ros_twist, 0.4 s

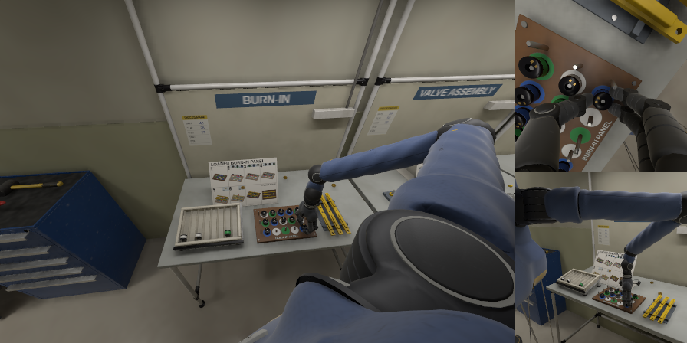R 407 -586 40, -1 0 -100, -99 10 1, 23, tips 0 -23 176, 15 23 178, -15 22 178. Base. Camera 122 -61 887, 62 -45 -64, -59 -81 0

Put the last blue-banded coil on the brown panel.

twist: {linear: {x: 0.000, y: 0.000, z: -0.004}, angular: {x: 0.00, y: 0.00, z: 0.00}}
gripper: {position: 0.029}
thumb: {thumb_x: 0.000, thumb_y: -0.029, thumb_z: 0.007}
index: {index_x: 0.000, index_y: 0.025, index_z: 0.005}
middle: {middle_x: 0.000, middle_y: 0.026, middle_z: 0.005}
cmd_vel: {linear: {x: 0.000, y: 0.000}, angular: {z: 0.000}}
